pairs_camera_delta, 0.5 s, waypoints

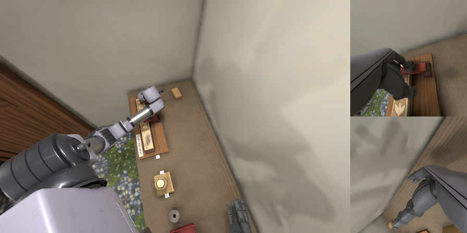R 260 355 548, -5 -85 53, 47 44 76, 96, tips 15 -12 123, 26 105 124, 5 106 125, -16 106 122, -40 102 103. L -176 -106 913, 4 46 89, 66 65 -36, 21, tips 15 -20 124, 23 -70 125, 5 -43 72, -11 -40 64, -27 -38 58. Base. Head 50 63. Camera 1651, 0 -45 -89

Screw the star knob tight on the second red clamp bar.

R: position x=+0 y=+0 z=+0 thumb thumb_x=+0 thumb_y=+0 thumb_z=+0 index index_x=+0 index_y=+0 index_z=+0 | L: position x=-40 y=-29 z=+17 grip=+13 thumb thumb_x=-1 thumb_y=+8 thumb_z=+0 index index_x=+1 index_y=-10 index_z=+1 middle middle_x=+0 middle_y=+0 middle_z=+2 ring ring_x=+0 ring_y=+0 ring_z=+2 little little_x=+0 little_y=+0 little_z=+1 | base forward=+0 left=+0 turn_left=+0.0
